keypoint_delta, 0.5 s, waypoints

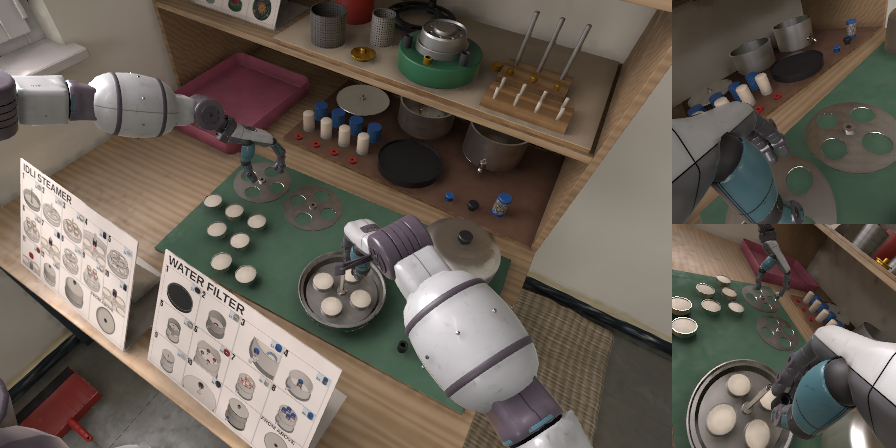R 70 739 486, -2 100 0, -22 0 98, 10, tips 21 42 153, 34 72 155, 9 73 154. L -182 843 888, 14 97 -19, -82 0 -57, 63, tips 21 -16 153, 34 -100 155, 9 -100 155. Base. Camera 926, 3 77 63, 100 -3 0

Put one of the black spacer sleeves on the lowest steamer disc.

R476498521498499512503499491t502511497i499494498m500495498 L478511525504499493503500510t500500500i500500500 B500500500
